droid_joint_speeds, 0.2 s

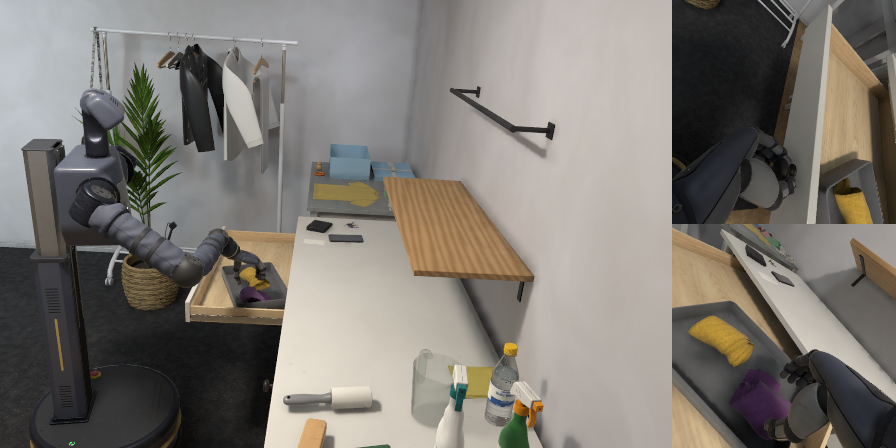R joints 59 23 -86 101 22 -65 64, 530 1 105, 10 4 -99, 92 38 10, 59, tips 15 9 124, 21 82 125, 4 83 125, -12 84 122, -27 85 109. L joints -42 13 1 120 -13 -32 152, 357 272 30, 89 -36 -29, -7 -72 69, 17, tips 15 -32 123, 21 -62 124, 3 -64 124, -13 -62 122, -27 -63 110. Torso joints 651. Base. Camera 442 -1902 1042, 19 92 -35, 98 -18 6

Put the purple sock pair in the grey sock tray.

[-0.06, 0.01, 0.00, 0.02, -0.08, -0.02, 0.06, 0.47, 0.000, 0.011, 0.000, 0.000, -0.021, 0.000, 0.000, -0.015, 0.000, 0.000, -0.016, 0.000, 0.001, -0.014, 0.000, 0.00, 0.00, 0.00, 0.00, 0.00, 0.00, 0.00, 0.99, 0.000, 0.000, 0.000, 0.000, 0.000, 0.000, 0.000, 0.000, 0.000, 0.000, 0.000, 0.000, 0.000, 0.000, 0.000, 0.000, 0.000, 0.000, 0.00]
